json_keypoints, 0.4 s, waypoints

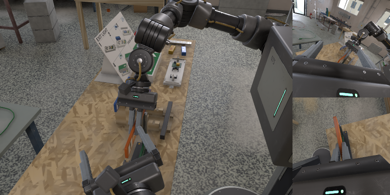R 533 137 1049, 4 50 -86, 100 -8 0, 7. L 531 329 1205, 50 -86 -7, -84 -50 19, 110. Base. Camera 417 625 1570, 12 -77 -62, -99 -15 -1
{"right": {"points": [528.1, 77.1, 1152.9, 519.4, 138.2, 1049.1, 546.6, 136.1, 1049.1]}, "left": {"points": [471.1, 433.1, 1213.4, 476.2, 296.7, 1217.0, 585.9, 362.1, 1193.0]}, "base": [0.0, 0.0, 0.000]}

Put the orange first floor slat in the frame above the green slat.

{"right": {"points": [528.0, 76.3, 1057.8, 522.9, 137.0, 954.0, 543.1, 135.4, 954.0]}, "left": {"points": [471.1, 433.2, 1213.3, 476.1, 296.9, 1217.0, 585.9, 362.2, 1193.0]}, "base": [-0.2, 0.0, 0.000]}
